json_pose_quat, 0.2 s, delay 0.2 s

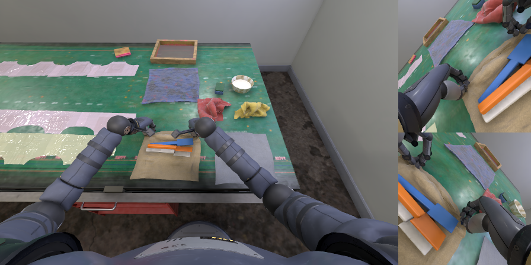R 546 21 870, 0 0 -100, 97 26 0, 0, tips 18 50 120, 23 64 125, 6 57 124, -10 43 56, -22 42 51. L 553 232 869, 0 0 -100, -97 26 0, 0, tips 15 -53 120, 23 -61 125, 6 -62 123, -10 -43 56, -22 -42 51. Base. Head 0 55. Camera 123 0 1504, 57 0 -82, 0 -100 0
{"right": {"position": [0.546, 0.021, 0.870], "rotation": [0.001, -0.608, -0.794, 0.001], "gripper": 0.000, "thumb": [0.018, 0.050, 0.120], "index": [0.023, 0.064, 0.125], "middle": [0.006, 0.057, 0.124], "ring": [-0.010, 0.043, 0.056], "little": [-0.022, 0.042, 0.051]}, "left": {"position": [0.553, 0.232, 0.869], "rotation": [0.002, 0.610, -0.792, -0.002], "gripper": 0.000, "thumb": [0.015, -0.053, 0.120], "index": [0.023, -0.061, 0.125], "middle": [0.006, -0.062, 0.123], "ring": [-0.010, -0.043, 0.056], "little": [-0.022, -0.042, 0.051]}, "base": [0.000, 0.000, 0.000], "head": [0.001, 0.960]}

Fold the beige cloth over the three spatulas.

{"right": {"position": [0.549, 0.020, 0.886], "rotation": [-0.002, -0.608, -0.794, 0.004], "thumb": [0.018, 0.059, 0.116], "index": [0.022, 0.057, 0.122], "middle": [0.006, 0.050, 0.121], "little": [-0.021, 0.042, 0.051]}, "left": {"position": [0.554, 0.234, 0.884], "rotation": [0.001, 0.610, -0.793, -0.002], "thumb": [0.017, -0.061, 0.116], "index": [0.022, -0.050, 0.122], "middle": [0.006, -0.058, 0.122], "ring": [-0.010, -0.044, 0.056], "little": [-0.021, -0.042, 0.051]}}
